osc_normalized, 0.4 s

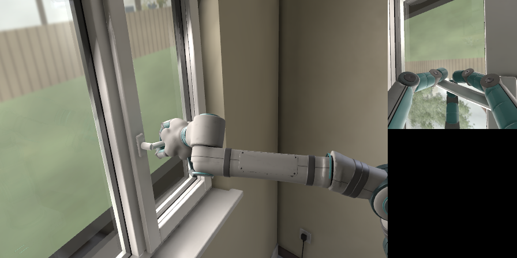R 732 -26 1441, 80 -42 -42, 59 66 47, 9, tips 0 -20 180, 10 5 177, -10 6 177. Camera 140 766 1883, 48 -79 -38, -87 -48 -9

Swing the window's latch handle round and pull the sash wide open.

[-0.002, 0.007, 0.099, -0.303, 0.002, -0.009, 0.87, 0.000, -0.025, 0.013, 0.028, 0.015, 0.007, -0.020, 0.015, 0.006]
